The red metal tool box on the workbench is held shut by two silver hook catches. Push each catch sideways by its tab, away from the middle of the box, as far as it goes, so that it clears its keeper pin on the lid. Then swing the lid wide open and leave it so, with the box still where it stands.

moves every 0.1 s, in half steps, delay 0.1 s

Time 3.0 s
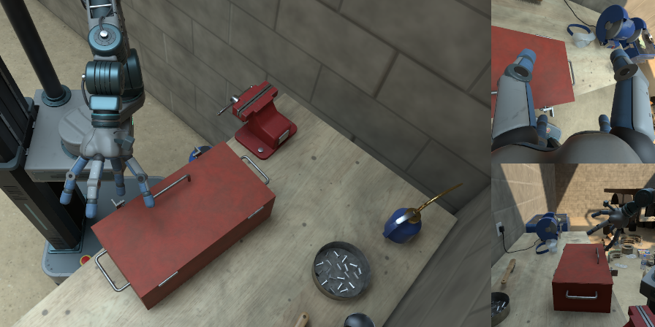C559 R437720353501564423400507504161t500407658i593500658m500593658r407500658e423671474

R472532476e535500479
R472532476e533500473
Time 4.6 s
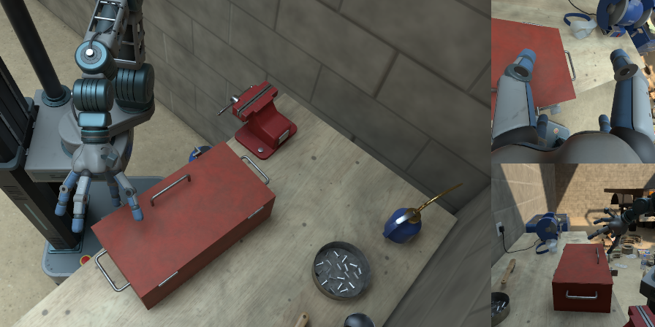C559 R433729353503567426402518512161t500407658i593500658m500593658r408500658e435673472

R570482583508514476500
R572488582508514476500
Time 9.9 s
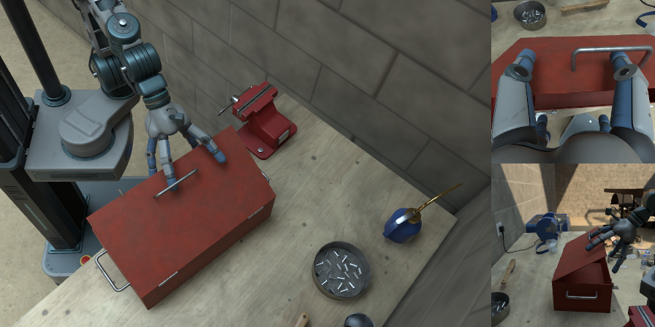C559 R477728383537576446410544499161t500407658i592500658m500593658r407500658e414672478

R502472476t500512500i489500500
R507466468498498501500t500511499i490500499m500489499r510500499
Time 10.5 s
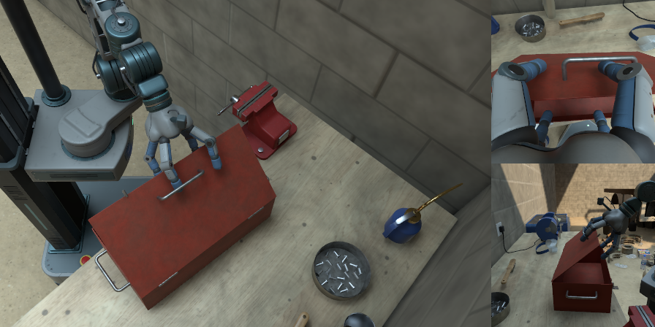C559 R480719374538575445410544498125t500429657i568500658m500573657r426500657e420671473

R526464454497500499500t500512500i489500500m500488500r512500500
R533466456497502497500t500512500i488500500m500488500r512500500
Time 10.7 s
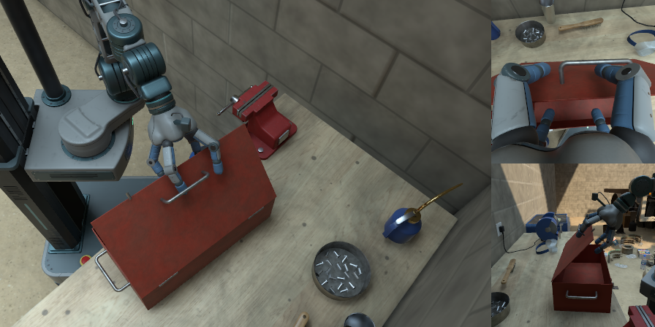C559 R483714369538575445410544498110t500437657i561500657m500566657r433500657e423671469

R541468460499502496500t500512500i488500500m500488500r512500500
R546470462499500496500t500512500i495500500m500488500r512500500
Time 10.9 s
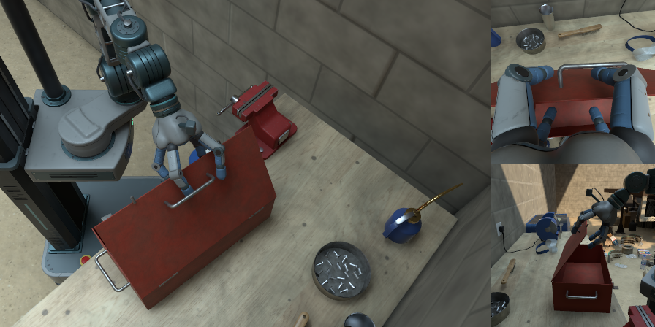C559 R487711364538574444411545499096t500444657i553500657m500559657r440500658e426670464

R546474462499500496500t500505500i495500500m500488500r512500500
R542472464t500505500i497500500m500495500r505500500
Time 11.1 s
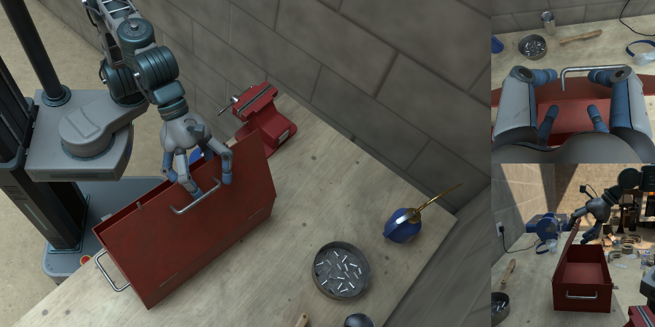C559 R492708360539573444411546499082t500451657i548500657m500552658r447500658e429670459

R538470463502500499500m500495500r505500500
R536474459i497500500m500497500r504500500
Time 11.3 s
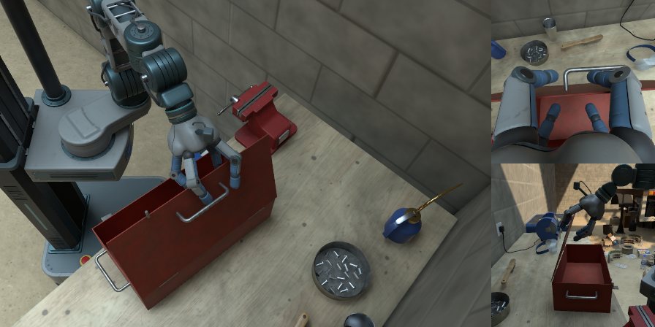C559 R496705357539573444412547500076t500453657i545500657m500548658r451500658e433670455

R538482457t500508499i489500498m500488498r513500498
R538490457502498499500t500501500i501500501m500499500r502500500
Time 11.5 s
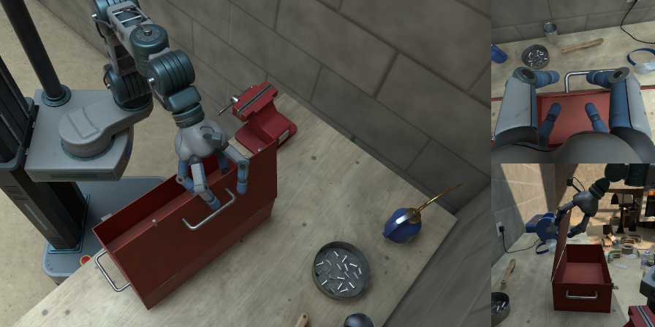C559 R500702352539574445412547500073t500455657i544500657m500546658r453500658e437671449

R536494457t500499500i503500501
R532494459500498500500i508500502m500504501
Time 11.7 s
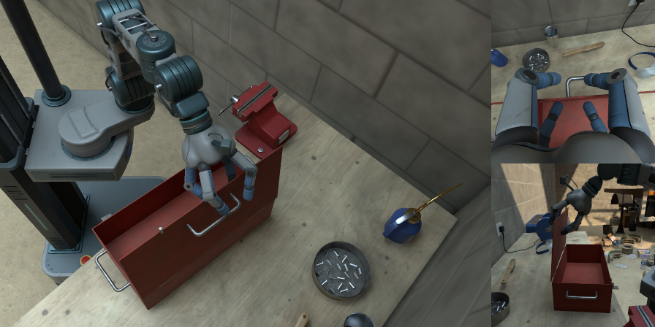C559 R504701348539574446411547500065t500458657i540500657m500542657r458500657e440671443

R528486465500496500500i504500500r498500500
R523484470
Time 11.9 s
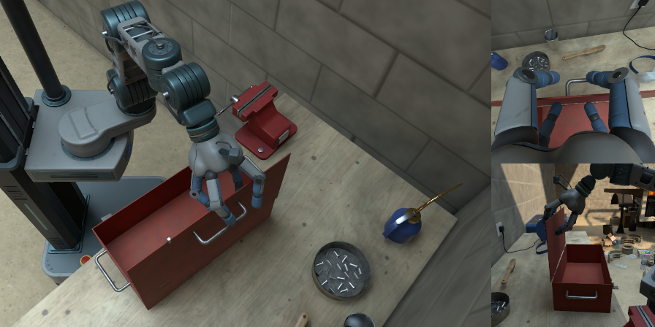C559 R508700344539575446411546500071t500455657i545500658m500545658r455500658e444672438

R520486472500498500500
R519490476500498500500i499500500
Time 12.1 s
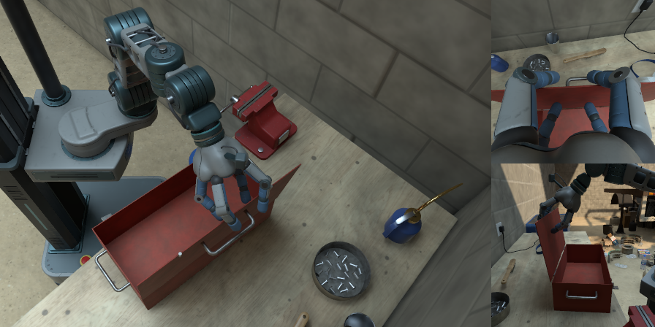C559 R509699341540575447411546499071t500455657i546500658m500545658r455500657e446673433

R518494479500498500500
R515496482500498500500
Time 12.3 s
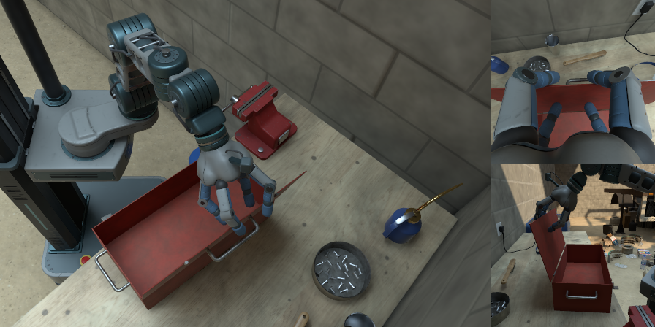C559 R512698338540575447411546498071t500455657i546500658m500545658r455500657e448674429

R512498485
R507498491
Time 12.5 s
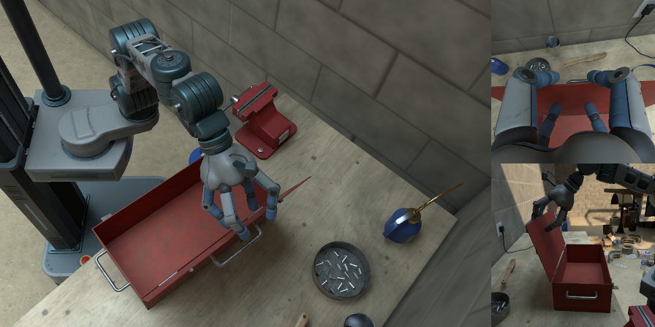C559 R514697336540575448411546498071t500455657i546500658m500545658r455500657e450674426

R506498494i498500500
hold
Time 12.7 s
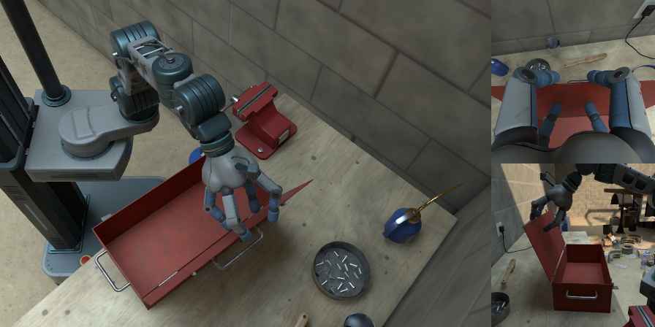C559 R514697335540575448411546498071t500455657i546500658m500545658r455500657e451675425

Ri499500500
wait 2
R498490501497500499500t500488500i512500500m500512500r488500500e502508499
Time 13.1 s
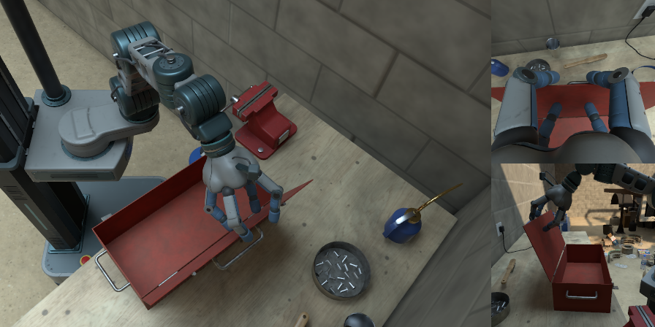C559 R515697335540575447411546498071t500455657i545500658m500545658r455500657e451675424

R496478506496500495500t500476500i524500500m500524500r476500500e494502506
R483474523494502494500t500466500i535500500m500534500r466500500
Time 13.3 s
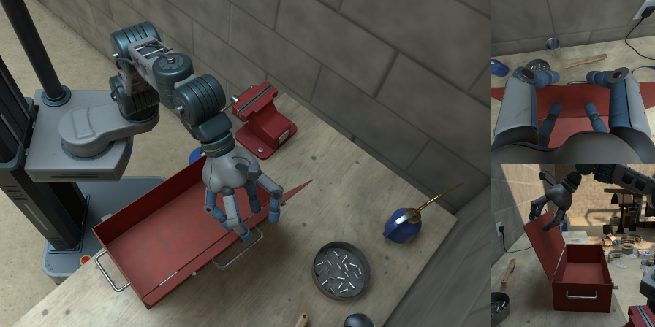C559 R515696335540575447411546497075t500453657i546500658m500547658r453500657e451676425

R466476540494502496500t500463500i539500499m500539499r461500500
R453484557494502496500t500477500i527500499m500527499r474500500
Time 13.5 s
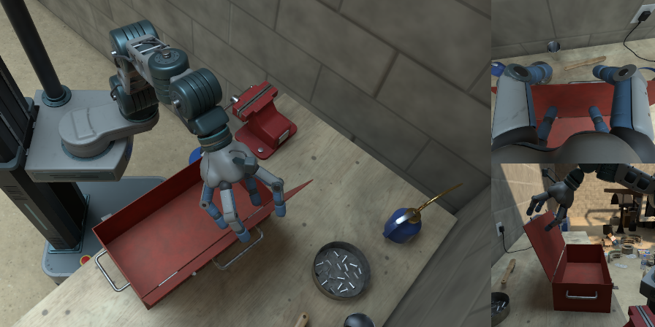C559 R514694336542573446412548497101t500439658i559500658m500559658r441500658e449675427

R446492564494502496500t500486500i517500499m500517499r483500499
R448498561496502495500t500495499
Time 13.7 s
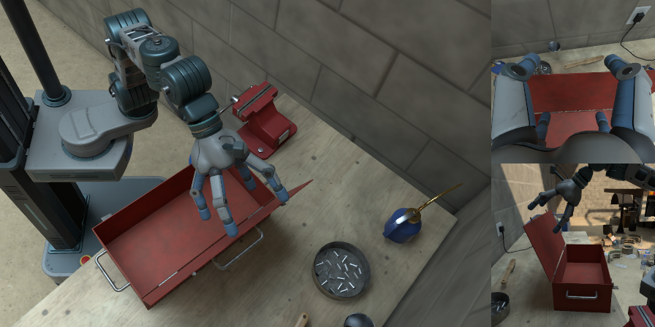C559 R508692342543570443413550496157t500411658i587500658m500587658r413500658e444673435

R454498555496502495500
R463500545494502496500m500501500
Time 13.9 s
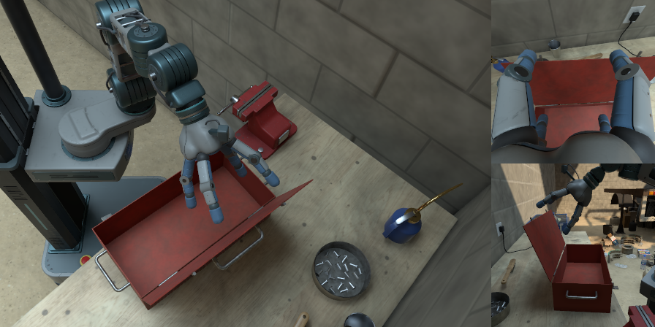C559 R502691349544568442414551496161t500407658i593500658m500593658r408500658e439671445

R469500537495502498500
R476500528497500497500
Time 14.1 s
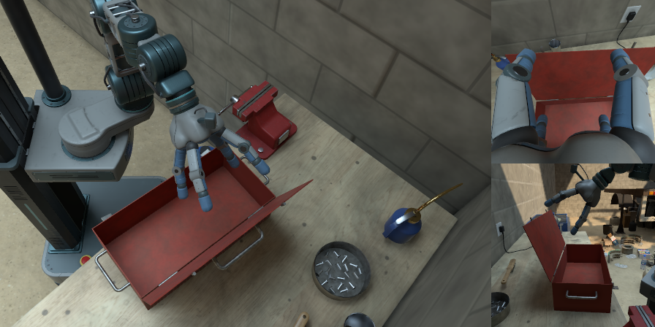C559 R498691354545566440415553495161t500407657i593500658m500593658r407500657e435671452

R481500519
R491500510500502500500
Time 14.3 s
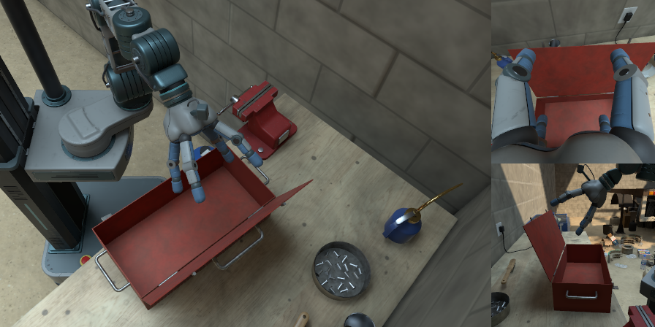C559 R496691357546564439416554494161t500406657i593500658m500594658r407500657e432671457

hold
R501500502500500500500
